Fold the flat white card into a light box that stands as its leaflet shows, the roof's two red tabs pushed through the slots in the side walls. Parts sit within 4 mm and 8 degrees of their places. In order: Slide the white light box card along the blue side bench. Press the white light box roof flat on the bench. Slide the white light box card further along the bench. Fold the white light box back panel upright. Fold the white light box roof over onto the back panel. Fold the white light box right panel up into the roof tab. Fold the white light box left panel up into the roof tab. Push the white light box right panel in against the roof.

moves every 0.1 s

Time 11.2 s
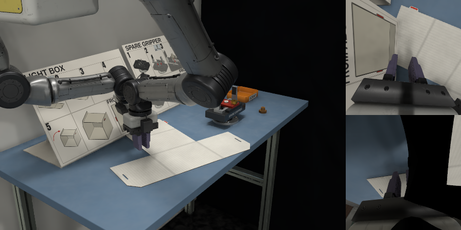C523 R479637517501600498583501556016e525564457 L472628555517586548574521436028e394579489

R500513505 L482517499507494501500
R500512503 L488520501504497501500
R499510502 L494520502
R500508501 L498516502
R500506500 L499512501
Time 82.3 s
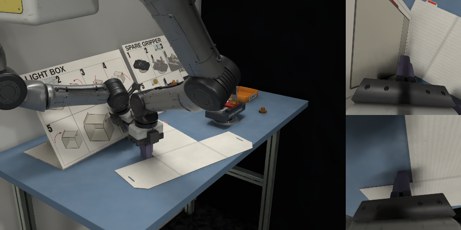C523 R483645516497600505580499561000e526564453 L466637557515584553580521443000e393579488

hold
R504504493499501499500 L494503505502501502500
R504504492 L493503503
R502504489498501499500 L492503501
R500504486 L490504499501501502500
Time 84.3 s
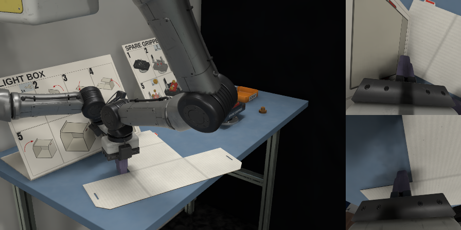C523 R466645493498600506588499547000e523571438 L455637535523583550569522431000e374581474

R491504477497503499500 L490503493501503501500
R492504478497503499500 L490503494
R493504480 L491503496502502501500
R495504481497502499500 L492503497
R495504482 L493503498501501501500
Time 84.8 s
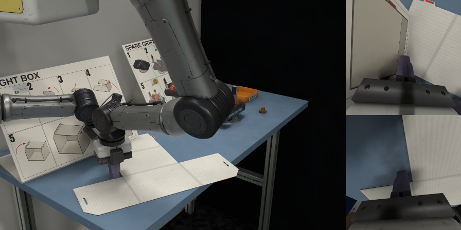C523 R462645488499600506590499543000e520572434 L452637531525583550566522429000e369580471

R497504485 L494503500501501501500
R498504486498501500500
L495503503
hold
R500504489
hold
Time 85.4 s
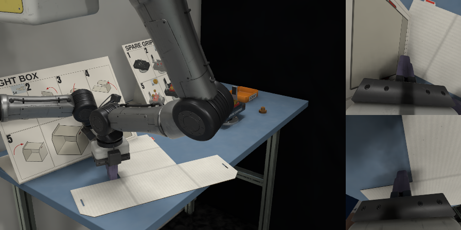C523 R461645486499600506591498542000e520572432 L452637529525583549566522428000e368580470

hold
R500503492 L497502503
R500502495498500500500 L498501502501500500500
R500501498499500500500 L500500501500500500500
R501498500500500500500 L500499499
R505490500500498500500 L501497495499496500500
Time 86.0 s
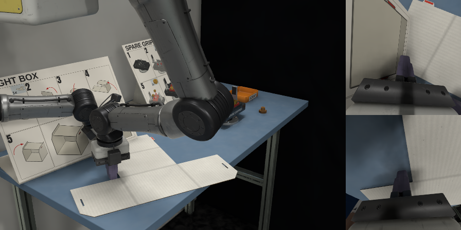C523 R461644486498600506590499543000e520572433 L452637528525584549567522429000e369580470

R512481499500495501500 L502493490497492500500
R522477501501491502500 L505491485495489499500
R531478507501488502500 L505491483494486499500
R537485517500486502500 L504493484493484499500
R541493523500484503500e532476515 L502496485493483499500e516497482
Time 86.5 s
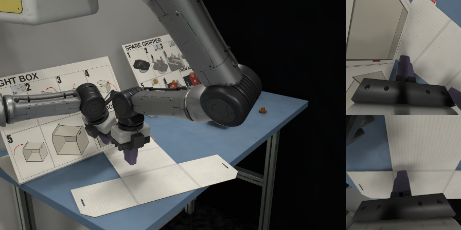C523 R476634490494600506579501561000e534565433 L454632520515588544583513446000e376579460

R541497526501483504500 L501498487493483499500e516497484
R538498525501483504500 L501500487492483499500
R531498523501482503500 L501501487492483499500
R525499523501482503500 L501502487493484499500
R520500522501483503500 L500503488493483499500e509498495
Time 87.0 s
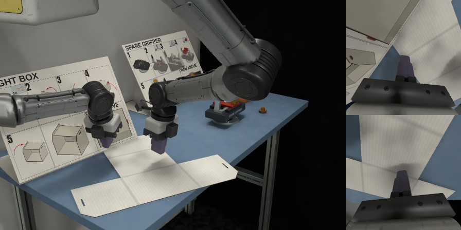C523 R493633503486599505557504582000e546554442 L454633514505593535595506470000e385577451

R516500520501483503500 L500503488492483499500e505500502
R512501520501482504500 L500503489492483499500e503501504
R511501519501482504500 L501503488492483498500e501502507
R509501518501483503500 L501503488493483499500e501501506
R508501518501483503500 L501502489493484499500e502500505
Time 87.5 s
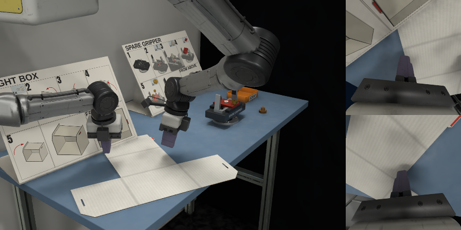C523 R500634513478598500527506596000e547549452 L454634507498597522600502502000e387577453

R507502518501482503500 L502502488492484498500e503500503
R507502519501482503500 L501503488492483499500e502501503
R507501518501483503500 L501503488492483499500e503501502
R507501517501483503500 L501502488492484499500e501500502
R507501517501482503500 L501502489493485499500e500500502
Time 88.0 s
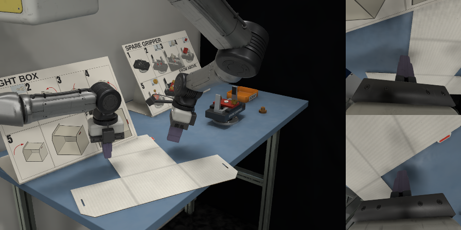C523 R504635524473596493490504599000e543548462 L455635500496600505593502536000e388577455

R506502518501482504500 L501502491494487499500e502500499
R506502518501483504500 L501501493495490499500e502500498
R507501517501483503500 L501500494497493499500
R506501516501484502500 L500501497498496500500e499500501
R505501514501487502500
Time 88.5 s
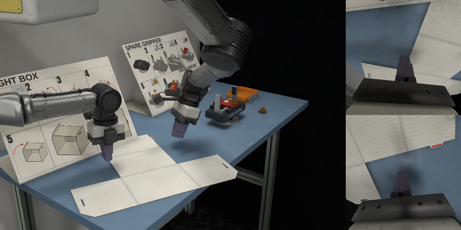C523 R507635533470594485459501591000e535547472 L456636497497600498587504549000e389577454

R505501511501490502500
R504501507500493501500
R501501503500496500500
R500500501
hold
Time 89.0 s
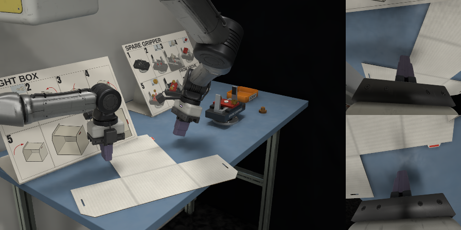C523 R508636536470594483451500587000e531547477 L456636497497600498587504549000e389577455

hold
hold
hold
Le494502508
Le489505517
Le489505518
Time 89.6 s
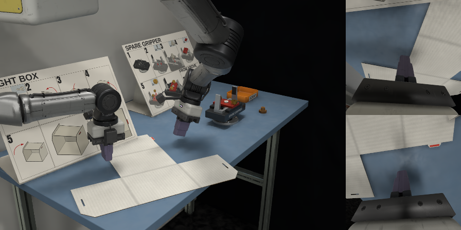C523 R508636536470594483451500587000e531547476 L456636497497600498587504549000e386578458

hold
hold
hold
hold
hold
B499500509
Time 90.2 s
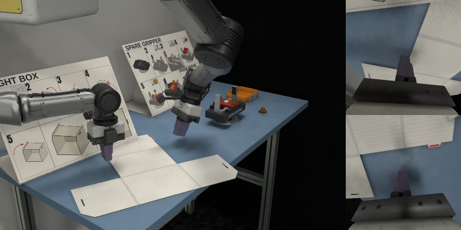C523 R508636536470594483451500587000e531547476 L456636497497600498587504549000e385579461

B499500525
B500500543
B501500555
B500500560
B500500557
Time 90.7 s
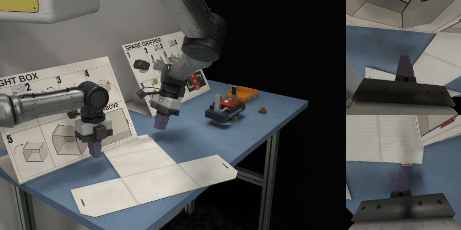C523 R492636549473594479438500578000e524547493 L446636501497600497578504562000e382579454

L500500499 B500500548
B500500533
B500500515
hold
hold
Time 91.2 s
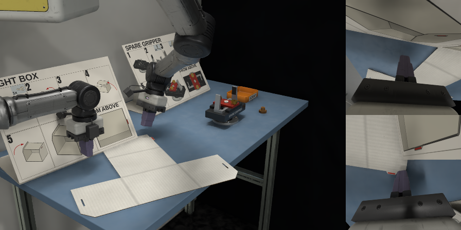C523 R480636555476594476430500571000e518547503 L440636503498600497571504570000e381579449

hold
hold
hold
R499501500 L500502501500500500540
R498503501499499501500 L499503502500500500540
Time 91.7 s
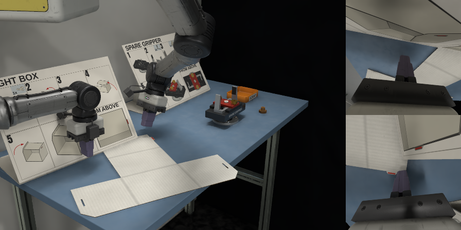C523 R480636555476594476430500571000e518547503 L440637503497600497571504570000e381579449

R497504502 L498504503500501500540
R496504502499499501500 L498505503500501500540
R496504502 L498506503500500500540
R496504502499499501500 L498506503500500500540
R496505502499499502500 L498506503500501500540
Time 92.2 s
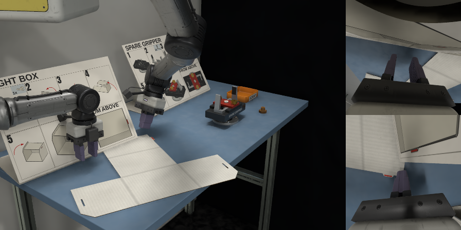C523 R478638556474593473428500570000e512548505 L439640505497600497572504570037e381579451

R496505502 L498506503500501500540
R496504501499499501500 L499506503500501500540
R496504501 L499506503501500500540
R496504500499499501500 L499506503501500500534
R497503499 L499505502
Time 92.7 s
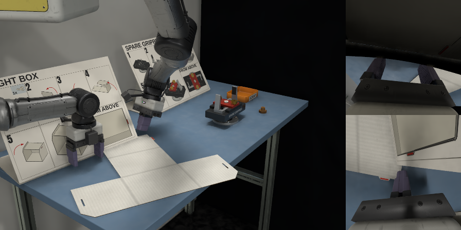C523 R476641556473592471427500569000e506549506 L438643506497600498572503569078e381580453

R497502499 L500504501
R498502499 L500504501
R498502498 L500504501
R498501498
R498500498 L501501501
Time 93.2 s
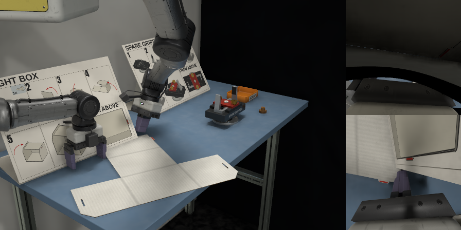C523 R475641555473592471427500569000e505550506 L438645507497600498572503569094e381580453

R498500497 L502501502
R498501497 L503500502
R498501498 L502500502
R497501498 L502501502
L502501502
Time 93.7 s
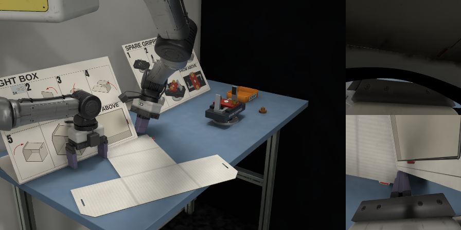C523 R474642554473592471427500569000e506550505 L439645507497600498573504569092e382580454

R497501497
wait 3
R495501497 L502500502
hold
L503500503
R494501496499499502500 L503500503501500499500
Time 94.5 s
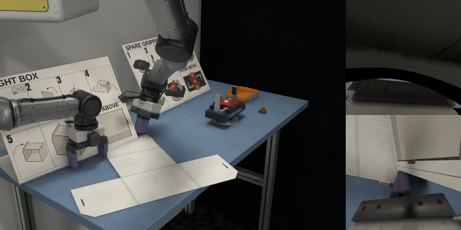C523 R474642554473592472428500569000e506550505 L439645508497600498573504568092e382580455

L503500503
R493501495498500501500 L503499504
R492502495498500501500 L504499504
R492502495
L504499504
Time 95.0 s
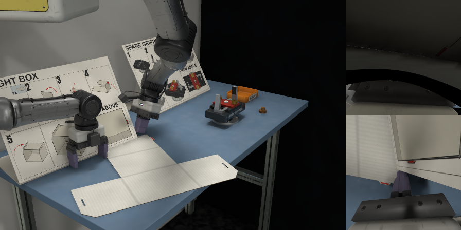C523 R474642554473592471427500569000e506550505 L439645508497600497573504568091e382580455

hold
hold
R492502494 L504498505502500498500
L505498505
R491502493498499502500 L506498506
R491502493 L506497507502500498500
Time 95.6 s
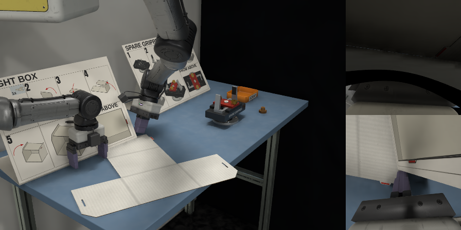C523 R474642554473592471427500569000e506550505 L439645508498600498573503569090e382580454

R490502493 L507497507
R489503492 L507497507
R489503492498499503500 L508496508503501497500
R489503491 L508496509
hold
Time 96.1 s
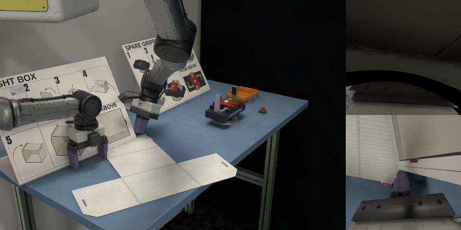C523 R473642554472591471427500569000e506551505 L439645508498600498572503569089e383580454

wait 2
R489503491
R488503491 L509495510
R487503490 L510495510504502497500
R486503490497499502500 L510495510504502496500
R486504489 L510495511
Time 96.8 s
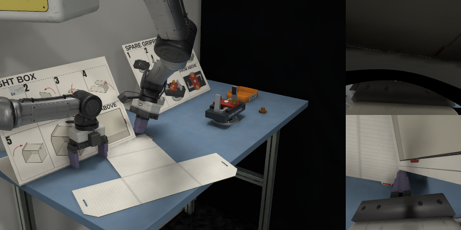C523 R473642554472591471428500569000e506551505 L440645508498600498572503570088e383580454

R485504489
L511495512504503496500
R485504488497499503500 L511494512
R501500500500500500500 L499502499500500500500
L492505492498499502496
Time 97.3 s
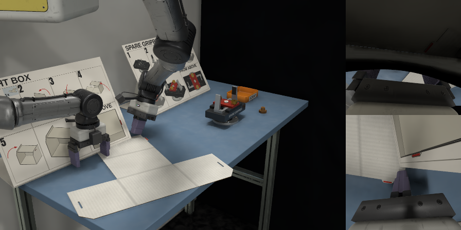C523 R471642553472591470427500569000e505551504 L441644509499600499572502570094e384580455

hold
hold
hold
R499500500 L499498499499501501460
R498500500500499500500 L500495500499501501460
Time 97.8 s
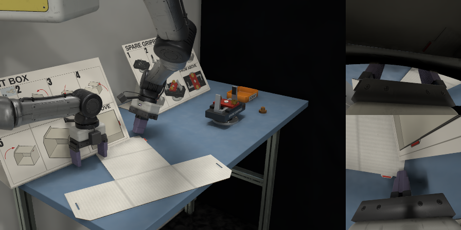C523 R473642553472591470427500569000e505551505 L440644508498600498572502570076e383580454

R497500501 L503494503500500500460
R498499501500499500500 L506496507500499500460
R498499501500498500500 L508498510500499499460
R498500501 L510499511499499499460
R496500501499498501500 L511499512499499499460
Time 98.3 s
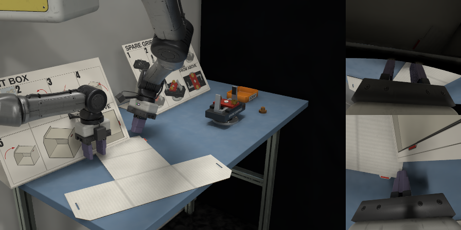C523 R471642554473591469425500567000e504551505 L444642513500600497571502571031e386579458

R496500500 L512500512500499499464
R496500500500499500500 L510500512500499499500
R497500499500499500500 L510500511500499499500
R497500499 L509500510500499499500e505499514
R497500499500499500500 L508500509e502499515
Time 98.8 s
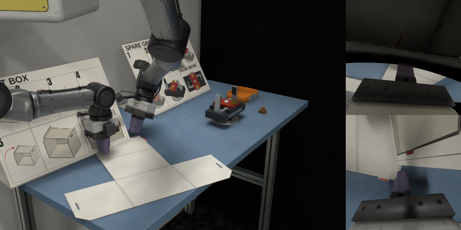C523 R469642554473591468424500565000e501551506 L450642519501600497569501572000e391578464

R497500498 L505503507500499500500e500500514
R498500498 L504505505e499500511
R499500498 L502505503e500500507
L501504501
R499500499 L500504500
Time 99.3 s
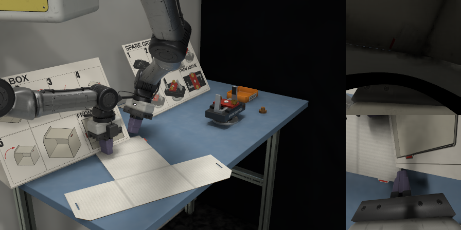C523 R468641553473591468424500565000e502551505 L451644521501600497569501573000e392578469

R499500498 L500504499
L500505499
R500500500 L499506499
L499506499499500499500
hold
hold
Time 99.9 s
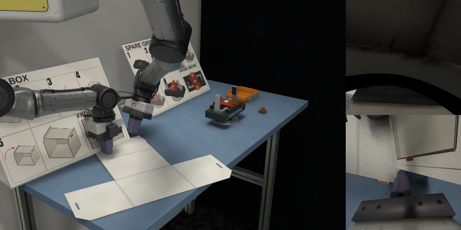C523 R468641552473591468424500565000e502551505 L451644521502600497569501573000e392578469

R500500499 L499507498
hold
R500500499 L500508498
hold
R500500499
R500500499 L500509498
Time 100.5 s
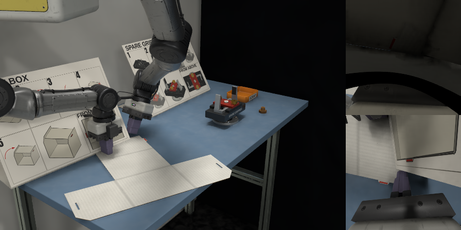C523 R467642552473591468424500565000e503551505 L451644521501600498568501573000e392578469

L500509498499500498500
R500500499 L500510498
hold
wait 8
L500511499
L501511499
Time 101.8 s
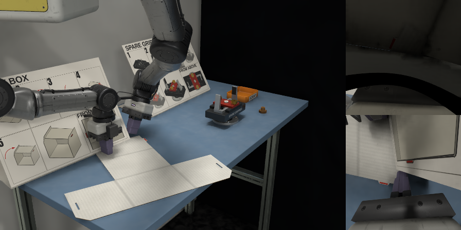C523 R467642552473591468424500565000e503551505 L451644521501600498568501573000e392578469

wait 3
L502512499
hold
L502512499500501497500
hold
R501499499
hold
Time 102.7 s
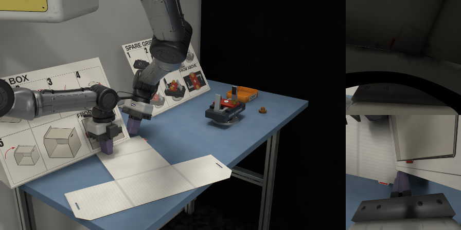C523 R467641552473591468424500565000e503551505 L451644521502600499568500573000e392578469

R501500499
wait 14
L501512499
hold
hold
hold
hold
L502512499
hold
L502512500
hold
hold
L502512500499501497500
hold
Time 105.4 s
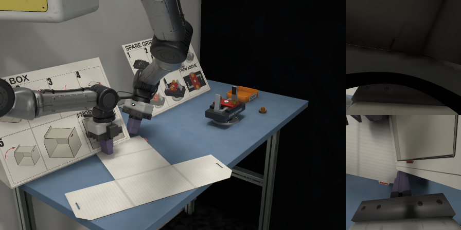C523 R467641552473591468424500565000e503551505 L451644521502600499568500573000e392578469

hold
hold
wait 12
L502512500498501497500
hold
L502513500499501498500
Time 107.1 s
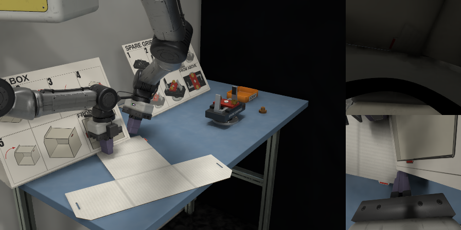C523 R467641552473591468424500565000e503551505 L451644522503600498568500573000e392578469

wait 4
R499501498 L502512500
hold
L503512500
R498501497 L503512500500501497500
L503512501
R498501496 L504512501
hold
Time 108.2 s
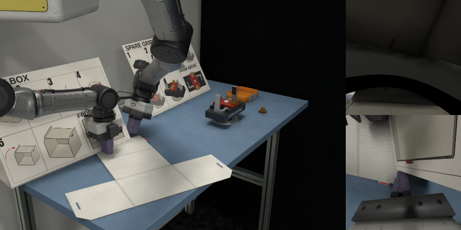C523 R467641552473591469424500565000e504551505 L452644522502600498568500573000e392578469

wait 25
L504512501
R497502495
L504512502500501496500
R496502495 L505511502
hold
